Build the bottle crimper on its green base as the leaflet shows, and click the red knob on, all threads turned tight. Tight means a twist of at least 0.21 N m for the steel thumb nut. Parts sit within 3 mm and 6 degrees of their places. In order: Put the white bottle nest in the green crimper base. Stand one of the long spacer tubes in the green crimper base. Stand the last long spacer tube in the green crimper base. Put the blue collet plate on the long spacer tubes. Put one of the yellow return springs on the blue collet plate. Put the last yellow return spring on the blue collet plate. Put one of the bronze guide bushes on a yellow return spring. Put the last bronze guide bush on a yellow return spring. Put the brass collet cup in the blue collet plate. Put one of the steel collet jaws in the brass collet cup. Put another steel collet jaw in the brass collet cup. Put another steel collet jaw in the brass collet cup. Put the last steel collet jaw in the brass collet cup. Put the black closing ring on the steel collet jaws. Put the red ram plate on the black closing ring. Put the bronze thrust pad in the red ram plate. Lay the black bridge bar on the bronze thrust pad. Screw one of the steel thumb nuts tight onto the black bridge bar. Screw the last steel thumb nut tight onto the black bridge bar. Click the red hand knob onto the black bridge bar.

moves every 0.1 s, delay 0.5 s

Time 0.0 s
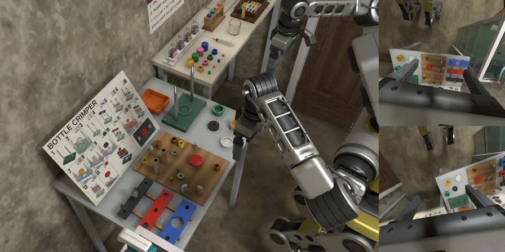C552 R577700475500600500440500420110e645662495 L543701394500600500440500420110e574667332

hold
R500498500 L500498500
R500493500e500493500 L500493500e500493500
R500485500e500484500 L500485500e500485500
R500479500e500480500 L500479500e500479500
R500475500e499479499 L500475500e501478501
R500476500e499479499 L500476500e501478501
R500479500e500479500 L500479500e500479500
R500479500e500479500 L500479500e500479500
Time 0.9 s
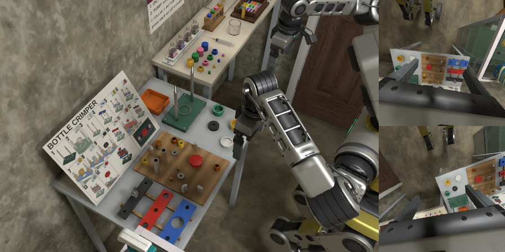C552 R577697475500600500440500420110e645661494 L543699394500600500440500420110e575666332

R500480500e500479500 L500480500e500480500
R500480500e500480500 L500479500e500480500
R500481500e500480500 L500481500e500480500
R500480500e500480500 L500481500e500480500
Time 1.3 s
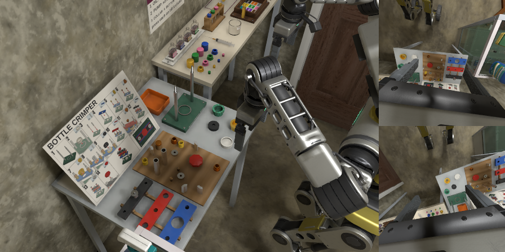C552 R577688475500600500440500420110e645651494 L543689394500600500440500420110e575656333

R500480500e500480500 L500480500e500480500
R500482500e500480501 L500481500e499481499
R500487500e501481502 L500487500e499483498
R500494500e501489502 L500494500e499490498
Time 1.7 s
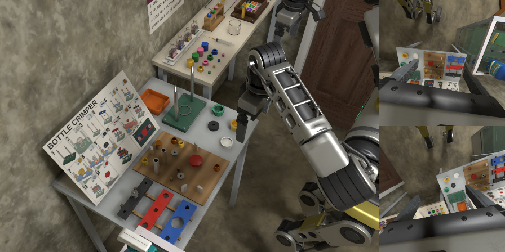C552 R577677475500600500440500420110e645642494 L543679394500600500440500420110e575647333

L500499500
hold
hold
hold
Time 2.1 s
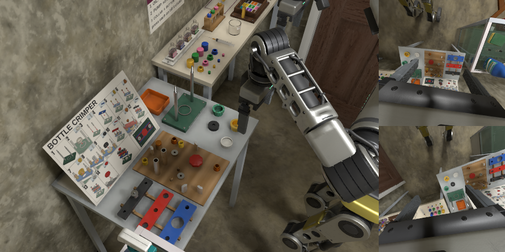C552 R577669475500600500440500420110e645633494 L543670394500600500440500420110e575638333

B500500501
B500500506
B500500513
B500500520
B500500528
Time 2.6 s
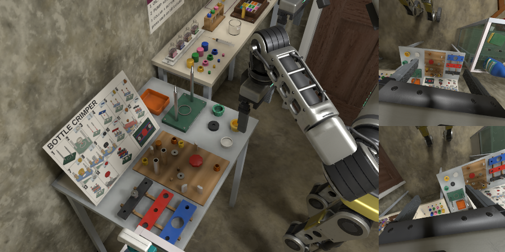C552 R577669475500600500440500420110e645631495 L543670394500600500440500420110e574636332

L500500499 B500500535
B500500542
B500500549
B500500555
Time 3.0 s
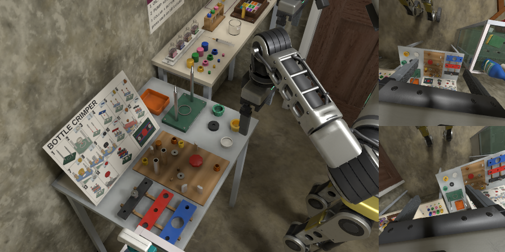C552 R576668473500600500442500418110e643631494 L544670391500600500442500418110e576636331

R499500499 B500500560
B500500564
B500500569
B500500573
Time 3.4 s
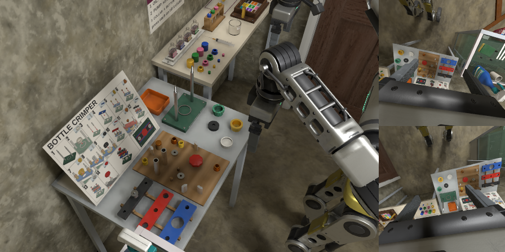C552 R569668463500600500452500412110e634631493 L546670378500600500452500412110e584636323

L501499499 B500500576
B500500579
L500500500 B500500581
B500500581
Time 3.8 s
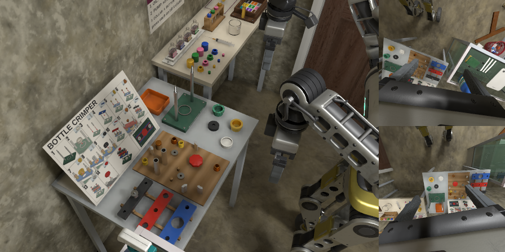C552 R561669449500600500467500406110e619631488 L553670361500600500467500406110e601636312

L500500500 B500500581
B500500581
B500500581
B500500579
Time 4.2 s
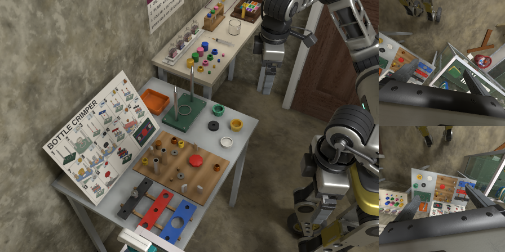C552 R554669426500600500490500401110e601631478 L567670339500600500490500401110e625636302

B500500576
B500500573
B500500570
B500500565
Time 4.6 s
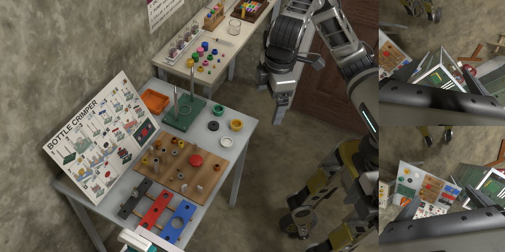C552 R553669397500600500518500402110e586631462 L590670317500600500518500402110e653636299

B500500560
B500500554
B500500549
L499500500 B500500542
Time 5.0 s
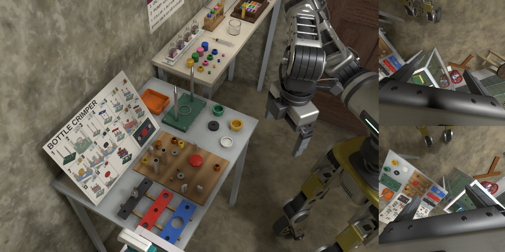C552 R558668374500600500540500408110e575631445 L613670305500600500540500409110e679636301

R500500501 B500500535
B500500528
B500500521
B500500514
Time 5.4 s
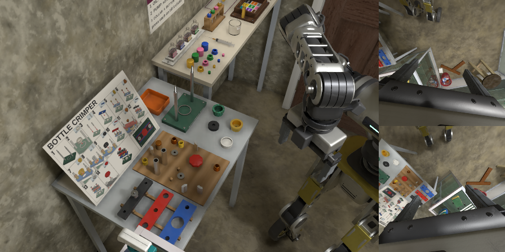C552 R566668358500600500556500417110e569631430 L632670300500600500556500417110e698636308

R499500501 L499500500
B503500496
B509500485
B517500473
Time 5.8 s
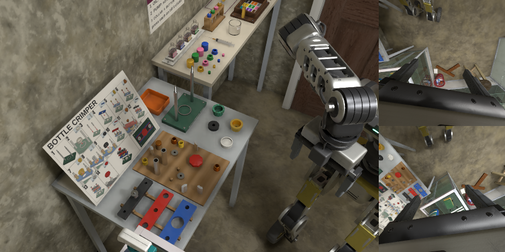C552 R571669350500600500564500423110e568631420 L643670298500600500564500423110e709636314

B525499461
L497500500 B532498450
R498500500 B537498442
R498500501 B541498435
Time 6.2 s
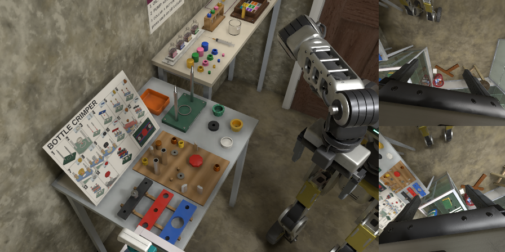C552 R571668349500600500565500424110e567631418 L643670297500600500565500424110e710636315

B544497429
B546497426
B547497425
B547497426
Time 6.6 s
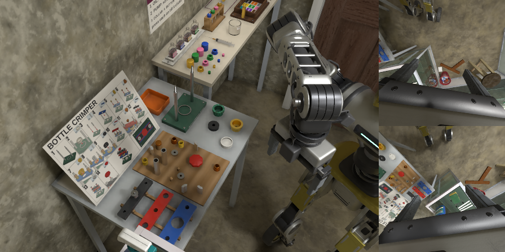C552 R558668352500600500556500417110e560631422 L623670293500600500556500417110e691636303

L500500500 B544497429
B541497434
B536497441
B531498450
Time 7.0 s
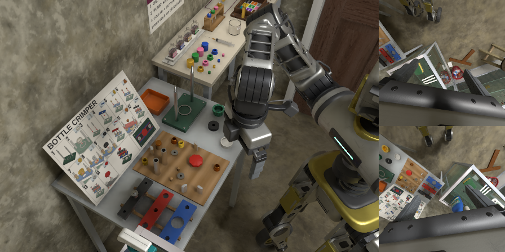C552 R528668365500600500535500406110e550631431 L578670292500600500535500406110e652636286

B525499461
L502500499 B518500472
B510500484
R502499498 L503500499
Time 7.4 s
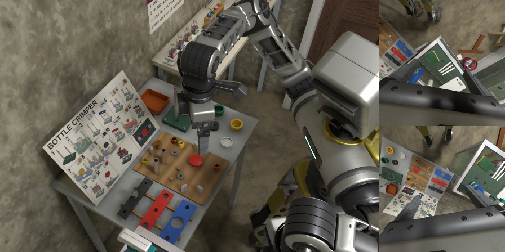C552 R508669379500600500516500401110e541631441 L543670298500600500516500401110e609636278

hold
R501500499
hold
hold
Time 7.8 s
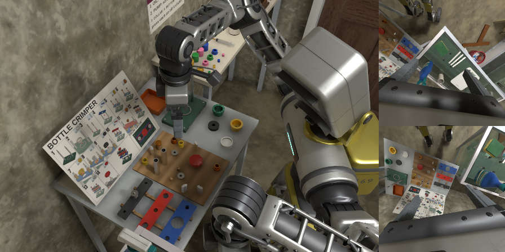C552 R496669391500600500503500400110e536631449 L520670306500600500504500400110e583636278

hold
hold
R505512506500498499460 L500497512500500502500
R510526514500495498460 L499494525500500503500
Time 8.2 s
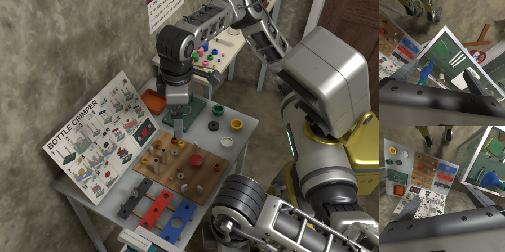C552 R496668391500600500503500400110e536631449 L520670307500600500503500400110e582636278

R515537522500491496478 L499492533500500504500
R519544526500489495500e499511534 L499492534500500506500e493494507
R521548527501487494500e499513533 L498493533500500507500e489499502
R521548527502485494500e496517530 L498493532500500507500e487499503
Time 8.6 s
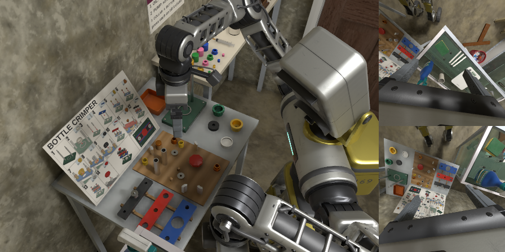C552 R496669392500600500503500400105e536631449 L519670307500600500503500400110e582636278

R520548527502484493500e494520526 L498492533500500507500e489496507
R520548528502483493500e494521523 L498492533500500507500e490494509
R521548528503482493500e494521520 L499492533500500507500e487494510
R521548529504482493500e493521516 L499492533500500507500e484495510
